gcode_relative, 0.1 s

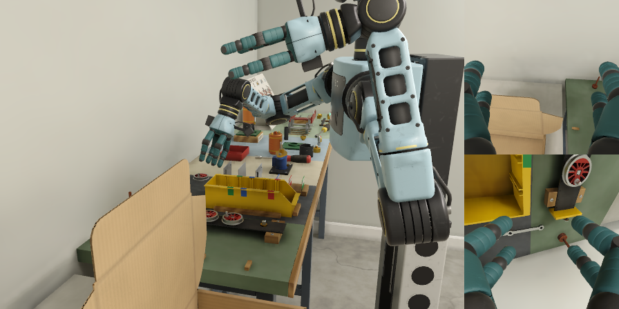R 459 -50 1013, 31 32 -89, 9 93 37, 59, tips 19 -37 131, 19 38 131, -19 37 131, -19 -38 131. L 338 400 1325, 95 -8 -29, -10 -99 -4, 112, tips 19 66 131, 19 -66 131, -19 -66 131, -19 66 131. Base. Camera 289 1081 1366, 9 -95 -28, -100 -9 -1

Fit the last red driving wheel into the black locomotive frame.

T1 G91 G1 X7.5 Y-22.8 Z0.6 A-0.9 B-3.4 C1.5 S58.4
